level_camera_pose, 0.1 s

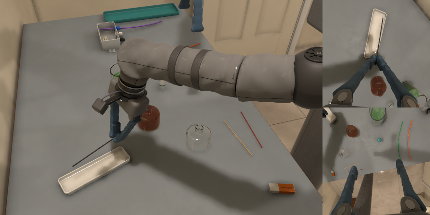R 82 411 812, 0 100 0, -20 0 98, 124. L -116 608 536, -27 96 -2, -63 -17 76, 1. Camera 689, 0 69 73, 100 0 0
R521603453500600500480500598124 L471652384473596498437483576001

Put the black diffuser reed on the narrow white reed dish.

L468659379469595493441486579000
